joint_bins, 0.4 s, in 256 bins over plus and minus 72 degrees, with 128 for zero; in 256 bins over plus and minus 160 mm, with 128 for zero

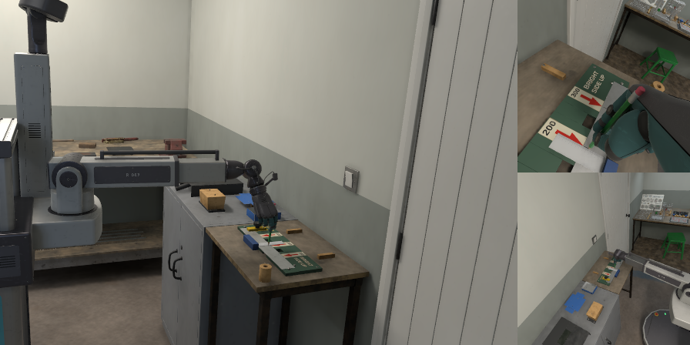R joints 9 92 150 -23 -74 90, 743 -168 98, 28 21 -94, 1 -98 -21, 0, tips 16 40 122, 23 51 120, 6 55 123, -8 28 64, -17 31 56. Torso joints 688. Base. Camera -11 -1730 739, 39 89 -24, 92 -38 7

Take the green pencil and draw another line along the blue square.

129 128 113 128 128 127 0 128 128 128 128 128 128 128 128 128 128 128 128 128 128 128 128 128 128 128
